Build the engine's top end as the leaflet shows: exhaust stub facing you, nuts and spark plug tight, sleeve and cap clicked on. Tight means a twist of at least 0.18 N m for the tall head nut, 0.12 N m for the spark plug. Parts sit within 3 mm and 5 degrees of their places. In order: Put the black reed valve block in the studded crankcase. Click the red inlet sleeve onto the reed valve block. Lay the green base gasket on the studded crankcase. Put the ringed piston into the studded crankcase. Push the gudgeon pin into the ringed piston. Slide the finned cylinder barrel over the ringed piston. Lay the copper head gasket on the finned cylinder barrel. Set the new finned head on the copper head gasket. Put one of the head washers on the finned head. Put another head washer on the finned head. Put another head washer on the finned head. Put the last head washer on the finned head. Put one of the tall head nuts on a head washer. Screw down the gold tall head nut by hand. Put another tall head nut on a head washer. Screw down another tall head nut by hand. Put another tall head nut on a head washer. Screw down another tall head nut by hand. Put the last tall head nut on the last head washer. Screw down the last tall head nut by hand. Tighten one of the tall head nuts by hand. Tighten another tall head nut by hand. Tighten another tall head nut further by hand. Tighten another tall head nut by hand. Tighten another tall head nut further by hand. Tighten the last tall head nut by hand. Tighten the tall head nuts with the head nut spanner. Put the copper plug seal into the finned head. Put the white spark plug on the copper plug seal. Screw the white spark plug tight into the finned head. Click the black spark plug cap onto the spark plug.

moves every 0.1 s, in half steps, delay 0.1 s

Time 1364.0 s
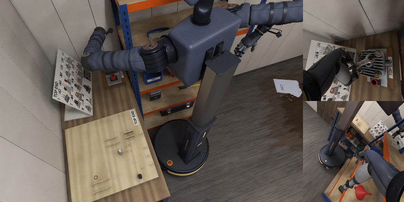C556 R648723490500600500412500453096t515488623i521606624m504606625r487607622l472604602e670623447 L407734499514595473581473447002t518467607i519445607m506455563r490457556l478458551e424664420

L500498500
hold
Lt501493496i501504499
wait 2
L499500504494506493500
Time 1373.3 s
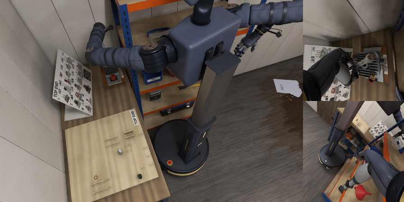C556 R648723490500600500412500453096t515488623i521606624m504606625r487607622l472604602e670623447 L409734504520591463576462447002t518466607i519444608m506455563r490457556l478458551e427665429

L496498491t499493495
L496498491
L495500489
L495498489
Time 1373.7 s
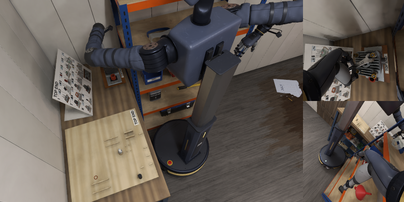C556 R648723490500600500412500453096t515488623i521606624m504606625r487607622l472604602e670623447 L409734502520591463576462447002t518466607i519444608m506455563r490457556l478458551e426665428

L495494489
hold
hold
hold
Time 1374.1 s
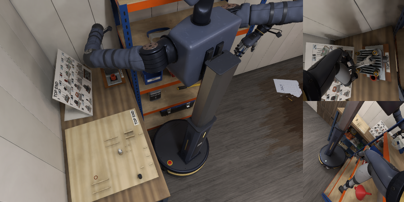C556 R648723490500600500412500453096t515488623i521606624m504606625r487607622l472604602e670623447 L408733500520591463576462447002t517466606i518443609m506455563r490457556l478458551e425664426

hold
hold
hold
hold
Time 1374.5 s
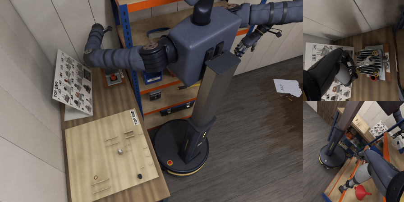C556 R648723490500600500412500453096t515488623i521606624m504606625r487607622l472604602e670623447 L408733500520591463576462447002t517466606i518443609m506455563r490457556l478458551e426664426

L500492500
L500484500
L500480500e495484497
L500480500
L500480498t501495497i501506497
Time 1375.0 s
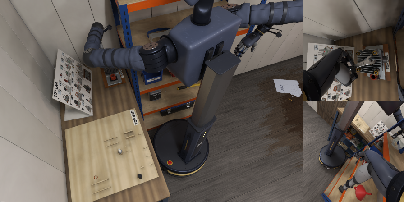C556 R648723490500600500412500453096t515488623i521606624m504606625r487607622l472604602e670623447 L408731500520591463576462447002t517466606i518443609m506455563r490457556l478458551e425663425

L500482500
L500488500
hold
hold
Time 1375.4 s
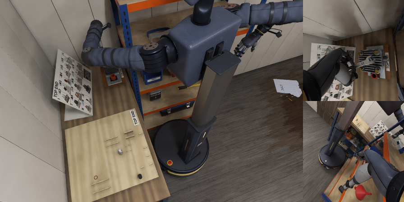C556 R648723490500600500412500453096t515488623i521606624m504606625r487607622l472604602e670623447 L408727500520591463576462447002t517466606i518443609m506455563r490457556l478458551e424661425

hold
Le502510500
Le508528498
Le514544497
L500500500e516546500
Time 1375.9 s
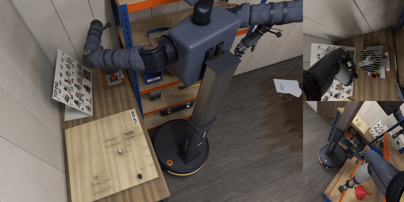C556 R648723490500600500412500453096t515488623i521606624m504606625r487607622l472604602e670623447 L408727500520591463576462447002t517466606i518443609m506455563r490457556l478458551e425664425

Le519546502
Le521546503
Le522544505
Le524542507
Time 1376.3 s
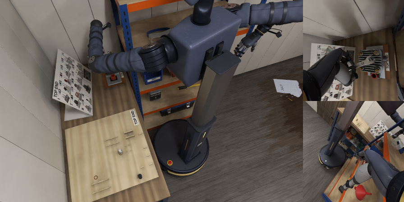C556 R648723490500600500412500453096t515488623i521606624m504606625r487607622l472604602e670623447 L408727500520591463576462447002t517466606i518443609m506455563r490457556l478458551e429674425

Lt501495497i501507496e529542510
Le531542511
Le532540513
Le535538517
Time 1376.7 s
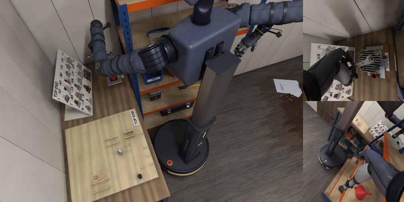C556 R648723490500600500412500453096t515488623i521606624m504606625r487607622l472604602e670623447 L408727500520591463576462447002t517466606i518443609m506455563r490457556l478458551e435683427

Le535532518
hold
hold
hold
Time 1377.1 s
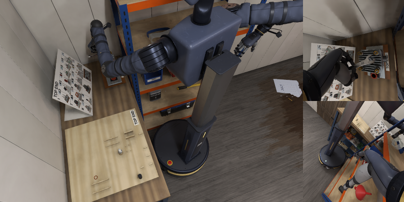C556 R648723490500600500412500453096t515488623i521606624m504606625r487607622l472604602e670623447 L408727500520591463576462447002t517466606i518443609m506455563r490457556l478458551e441689430

L502496475503492503500
L505496450507482504500
L507496435509478504500
L508496430509478504500
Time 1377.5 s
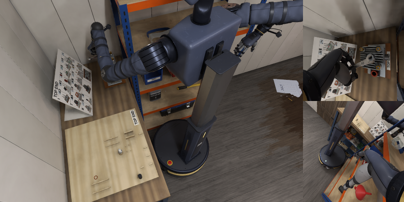C556 R648723490500600500412500453096t515488623i521606624m504606625r487607622l472604602e670623447 L409727494521592468581466453002t517466606i518443609m506455563r490457556l478458551e441692424

L508500428509476504500
L508502430509476504500
L509506432509478504500
L509510432507478503500
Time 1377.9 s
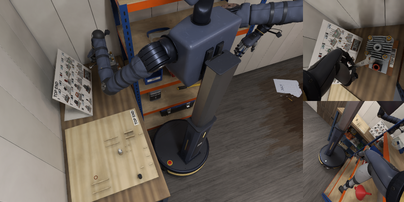C556 R648723490500600500412500453096t515488623i521606624m504606625r487607622l472604602e670623447 L411727479522595479590472465002t517466606i518443609m506455563r490457556l478458551e442698408

L510512430507480503500
L511514432507482503500
L511516432507482503500
L511518434507482503500
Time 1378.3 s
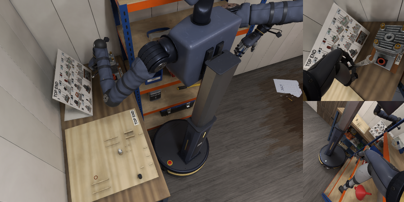C556 R648723490500600500412500453096t515488623i521606624m504606625r487607622l472604602e670623447 L413730464522597488595476478002t517466606i518443609m506455563r490457556l478458551e446702392

L513520433507482503500
L513520433507480503500
L513520433507480504500
L514520435507482504500
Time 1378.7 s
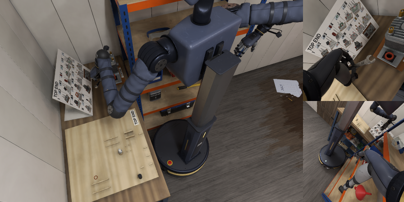C556 R648723490500600500412500453096t515488623i521606624m504606625r487607622l472604602e670623447 L416734450520598497597479491002t517466606i518443609m506455563r490457556l478458551e453704376

L516522435507484503500
L518524436507484503500
L518524438505486503500
L518524438504488501500
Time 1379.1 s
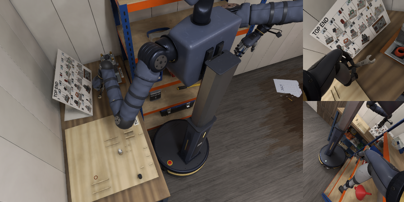C556 R648723490500600500412500453096t515488623i521606624m504606625r487607622l472604602e670623447 L420739436518598505598482502002t517466606i518443609m506455563r490457556l478458551e464704362

L520524438504486501500
L520526438505486503500
L520526438505486503500
L520526438505488503500
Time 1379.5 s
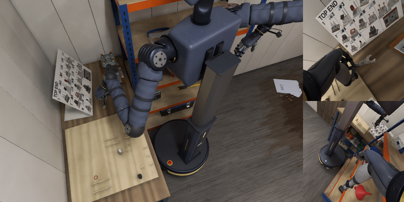C556 R648723490500600500412500453096t515488623i521606624m504606625r487607622l472604602e670623447 L423744424516598510598483510002t517466606i518443609m506455563r490457556l478458551e477702350

L521524440505488503500
L519522442505488503500
L515520451504488501500t501495498
L512516462502490501500
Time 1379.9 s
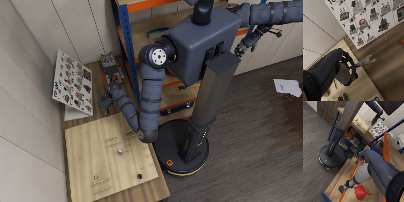C556 R648723490500600500412500453096t515488623i521606624m504606625r487607622l472604602e670623447 L428750410512598516597485519002t517466606i518443609m506455563r490457556l478458551e492698341

L507510478
hold
hold
hold
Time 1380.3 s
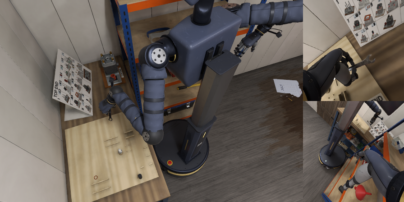C556 R648723490500600500412500453096t515488623i521606624m504606625r487607622l472604602e670623447 L429751406511598517596485522002t517467608i519445608m506455563r490457556l478458551e498696339

hold
hold
L500500502e493498497
hold
hold
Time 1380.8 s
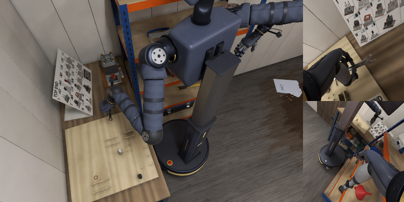C556 R649723490500600500412500453096t515488623i521606624m504606625r487607622l472604602e670623447 L430751406511598517596485522002t517467608i519445608m506455563r490457556l478458551e497696339

L498498500
hold
Lt501493496
B492500500
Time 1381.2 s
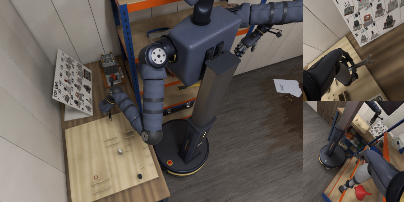C556 R648723490500600500412500453096t515488623i521606624m504606625r487607622l472604602e670623447 L429751406511598517596485522002t517467608i519445608m506455563r490457556l478458551e497696339

B479500500
B465500500
L508496490 B453500500
L508496490502500501500 B445500500
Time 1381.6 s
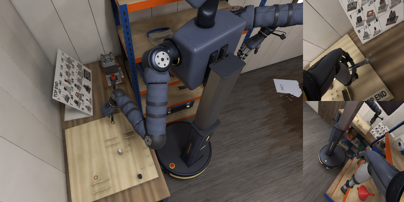C556 R654723482500600499412500453096t515488623i521606624m504606625r487607622l472604602e675623440 L435752399512598516596485522002t517467607i519445608m506455563r490457556l478458551e501696332

B441500499
B442500499
B446500499
B455500500
